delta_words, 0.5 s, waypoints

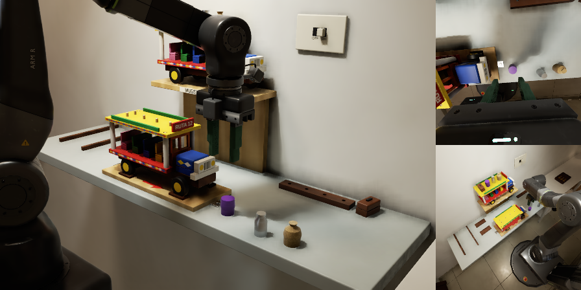R 14 293 835, 0 100 2, 75 1 -66, 43. Base. Camera 1222, 0 32 95, 100 -1 0

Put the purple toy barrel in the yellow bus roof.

R right 8 down 83 near 10 tipnear 1 B500500500
